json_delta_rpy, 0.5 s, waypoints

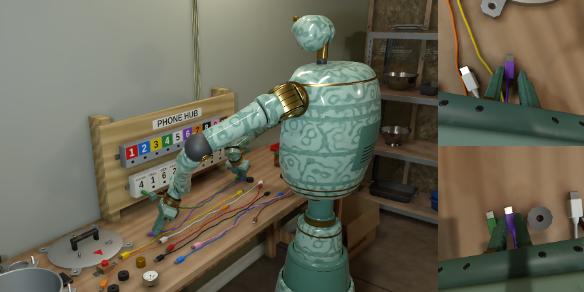R 502 -143 16, 7 -49 -87, -99 -15 0, 14. L 444 482 18, 28 42 -86, 83 -55 0, 25. Base. Camera -653 1362 818, 62 -72 -32, -76 -65 -2

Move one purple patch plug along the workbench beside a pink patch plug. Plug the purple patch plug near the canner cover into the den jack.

{"right": {"position": {"x": 0.0, "y": -0.1, "z": -0.4}, "grip": 0.00}, "left": {"position": {"x": 2.0, "y": 11.9, "z": 0.5}, "rotation": {"roll": -0.1, "pitch": 0.1, "yaw": 8.0}}, "base": {"forward": 0.1, "left": 0.0, "turn_left": 0.0}}
